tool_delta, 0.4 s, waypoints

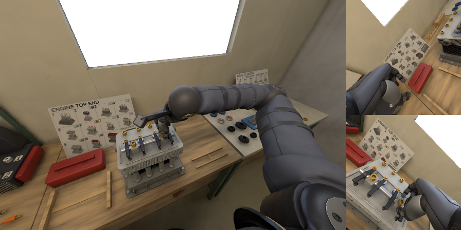R -40 335 304, 0 100 0, -51 0 86, 15, tips 15 26 125, 15 68 125, 6 43 74, -10 40 66, -22 39 59. L -504 269 155, 0 100 0, -3 0 -100, 15, tips 14 -26 125, 15 -67 126, 6 -44 74, -10 -40 66, -21 -39 60. Base. Head -23 39. Camera 620, 0 63 78, 100 0 0

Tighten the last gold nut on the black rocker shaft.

R498499500500500462499t500499500i500501500m500500500r500500500l500500499 L501500499501500501500t500500500i499501500m500500500r500500499l500500500 B500500500 E501500
